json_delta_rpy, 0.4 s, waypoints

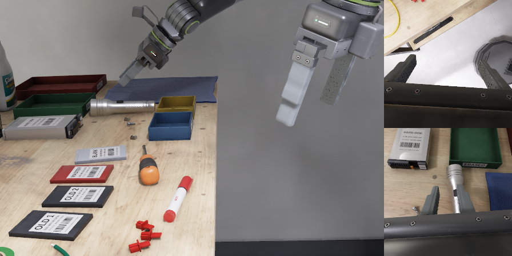R 403 -693 98, 53 -51 -68, -63 -77 9, 30. L 597 -6 191, 10 -31 -95, -98 -18 -4, 110. Camera 1096 346 356, -63 -72 -30, -74 67 -5

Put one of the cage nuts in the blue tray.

{"right": {"position": {"x": 10.0, "y": 44.6, "z": -37.9}, "rotation": {"roll": 8.3, "pitch": 2.1, "yaw": -17.6}}, "left": {"rotation": {"roll": -0.1, "pitch": -0.1, "yaw": 0.0}}}
